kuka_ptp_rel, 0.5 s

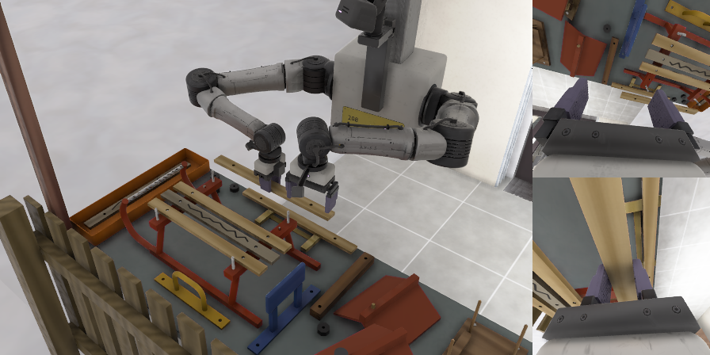R joints 87 55 -98 135 -99 84 -2, 364 -209 205, 0 0 -100, -99 13 0, 35. L joints 110 16 -95 70 108 -97 54, 599 63 436, 0 0 -100, 0 -100 0, 94. Torso joints 338. Base. Camera 1506 543 1298, -65 -44 -62, -55 84 -2

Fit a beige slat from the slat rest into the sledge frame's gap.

R: PTP_REL {A1 1.53, A2 0.91, A3 2.94, A4 -14.38, A5 4.68, A6 1.48, A7 -15.66}
R: GRIP(24.1)
L: PTP_REL {A1 -0.01, A2 0.05, A3 0.01, A4 0.15, A5 0.03, A6 0.02, A7 0.10}
